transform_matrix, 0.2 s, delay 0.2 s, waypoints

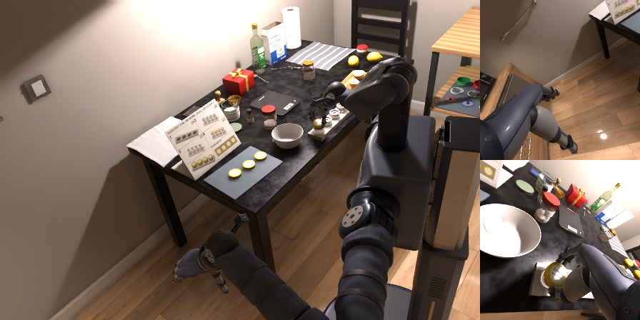R 398 -618 823, 1 0 -100, 78 -63 1, 48, tips 15 16 124, 24 79 125, 6 78 125, -10 42 56, -22 41 51. L 431 400 1028, 0 0 -100, -99 17 0, 96, tips 15 12 123, 21 -106 124, 4 -106 125, -13 -107 122, -28 -104 102. Base. Camera -2 894 1875, 38 -69 -61, -92 -37 -15
right matrix: 0.626 0.780 0.009 0.398 0.780 -0.626 -0.003 -0.618 0.003 0.008 -1.000 0.823; gripper: 0.048; thumb: 0.015 0.016 0.124; index: 0.024 0.079 0.125; middle: 0.006 0.078 0.125; ring: -0.010 0.042 0.056; little: -0.022 0.041 0.051
left matrix: -0.170 -0.985 0.001 0.431 -0.985 0.170 -0.001 0.400 0.001 -0.001 -1.000 1.028; gripper: 0.096; thumb: 0.015 0.012 0.123; index: 0.021 -0.106 0.124; middle: 0.004 -0.106 0.125; ring: -0.013 -0.107 0.122; little: -0.028 -0.104 0.102
base: 0.000 0.000 0.000

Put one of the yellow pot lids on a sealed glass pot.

right matrix: 0.626 0.778 -0.051 0.399 0.780 -0.625 0.040 -0.619 0.000 -0.065 -0.998 0.822; gripper: 0.034; thumb: 0.016 0.038 0.120; index: 0.023 0.065 0.124; middle: 0.006 0.068 0.123; little: -0.021 0.041 0.051
left matrix: -0.170 -0.985 0.001 0.430 -0.985 0.170 -0.001 0.400 0.001 -0.001 -1.000 1.029
base: 0.000 0.000 -0.001
